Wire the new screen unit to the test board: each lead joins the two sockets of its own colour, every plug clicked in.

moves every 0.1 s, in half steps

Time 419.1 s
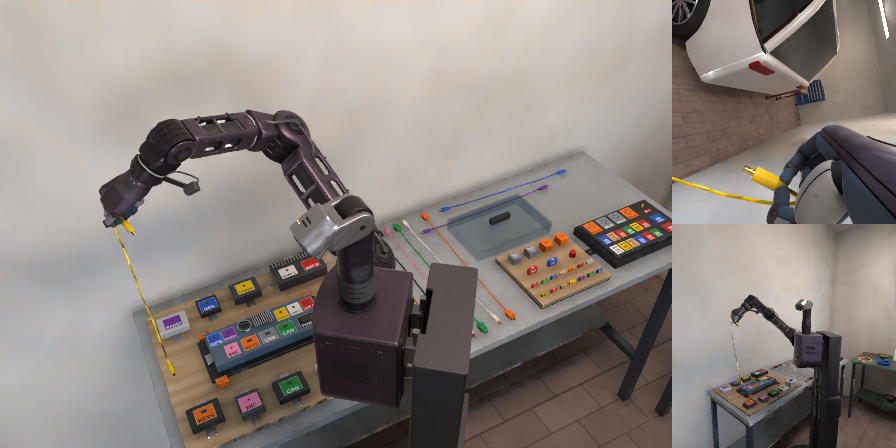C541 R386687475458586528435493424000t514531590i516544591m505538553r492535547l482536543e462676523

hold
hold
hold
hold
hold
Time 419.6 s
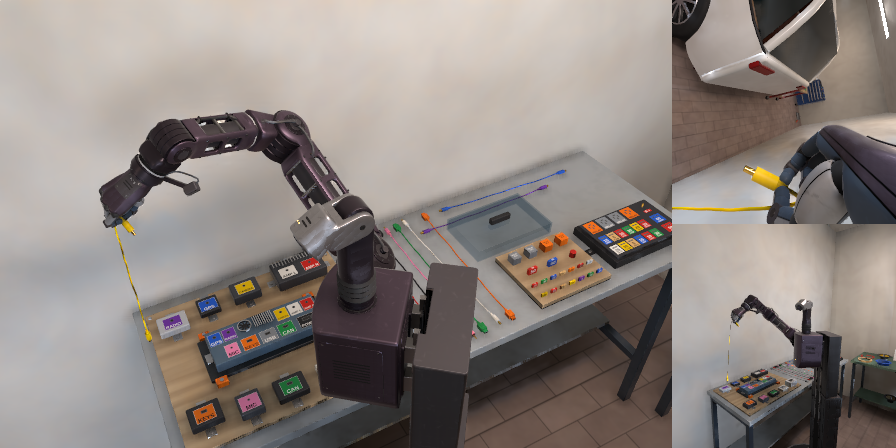C541 R386687475458586528435493424000t514531590i516544591m505538553r492535547l482536543e462676523

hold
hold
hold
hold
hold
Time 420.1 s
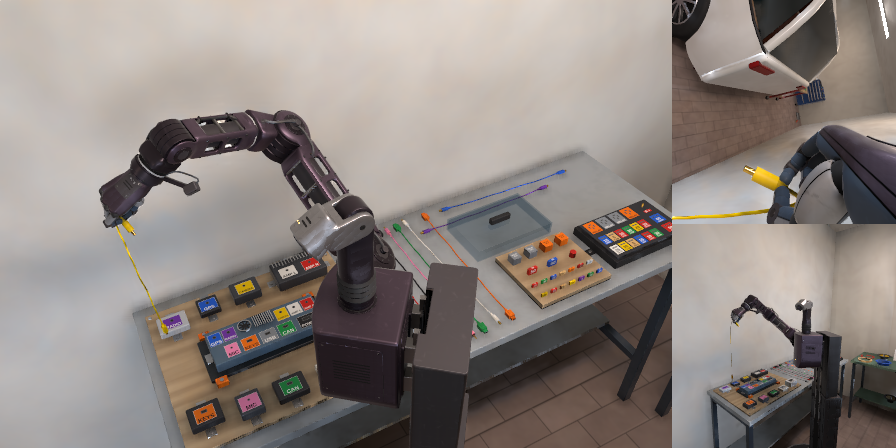C541 R386687475458586528435493424000t514531590i516544591m505538553r492535547l482536543e462676523

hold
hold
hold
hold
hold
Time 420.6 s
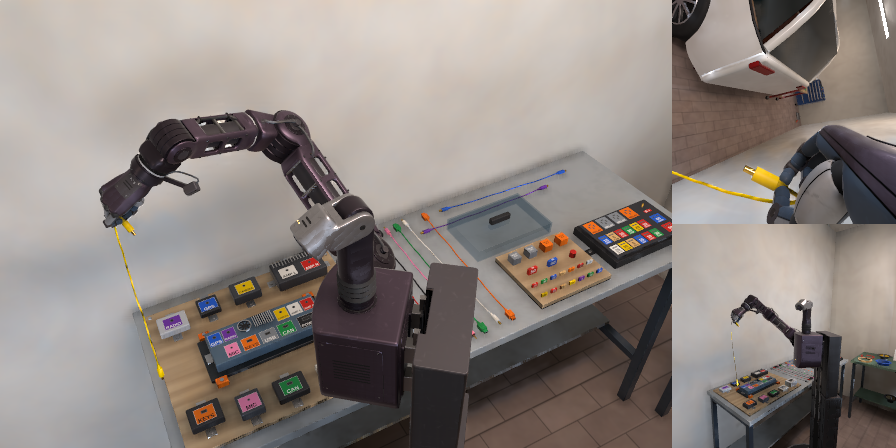C541 R386687475458586528435493424000t514531590i516544591m505538553r492535547l482536543e462676523

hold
R504504501
R508510509
R499520523
R489528534
